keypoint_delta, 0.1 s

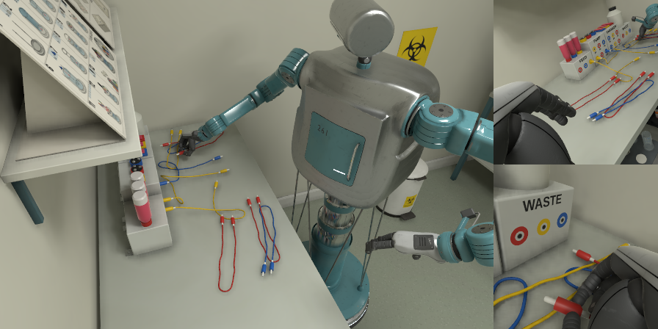R -281 952 1220, -42 85 -31, -59 0 81, 2, tips 17 34 106, 18 58 108, 6 43 69. L 361 727 539, -9 92 37, 98 15 -14, 96, tips 15 12 123, 21 -106 124, 4 -106 125. Base. Camera 978, 0 64 77, 100 0 0

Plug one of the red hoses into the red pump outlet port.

R500500500497501504502501496t501504498i501496498m500500498 L500500500
